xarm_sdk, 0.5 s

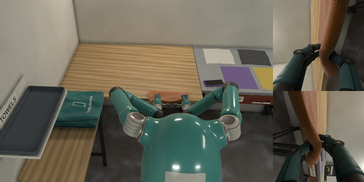R 601 -84 835, 97 1 -23, 23 1 97, 3, tips 0 -14 146, 12 5 148, -12 7 148. L 606 107 830, 98 0 -21, -21 0 -98, 2, tips 0 20 144, 12 0 145, -12 1 146. Base. Camera -861 185 2074, 77 4 -63, 5 -100 0
right.set_servo_cartesian([600.8, -84.4, 834.8, 103.2, 0.3, 90.4])
right.set_gripper_position(20)
right.move_thumb(0.0, -14.2, 146.5)
right.move_index(11.5, 5.1, 148.0)
right.move_middle(-11.5, 6.5, 147.9)
left.set_servo_cartesian([606.1, 106.5, 830.0, -102.1, 0.1, -90.2])
left.set_gripper_position(14)
left.move_thumb(0.0, 19.9, 143.6)
left.move_index(11.5, 0.0, 145.0)
left.move_middle(-11.5, 1.3, 146.2)
base.move(0.0, 0.0, 0.0)

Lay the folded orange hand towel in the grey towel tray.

right.set_servo_cartesian([606.4, -84.0, 883.5, 104.1, 0.8, 90.4])
right.set_gripper_position(0)
right.move_thumb(0.0, 14.6, 130.9)
right.move_index(11.5, -17.3, 135.6)
right.move_middle(-11.5, -16.1, 136.1)
left.set_servo_cartesian([610.0, 106.4, 879.2, -103.2, -0.3, -89.8])
left.set_gripper_position(0)
left.move_thumb(0.0, -0.1, 134.6)
left.move_index(11.5, 16.9, 136.0)
left.move_middle(-11.5, 18.8, 135.5)
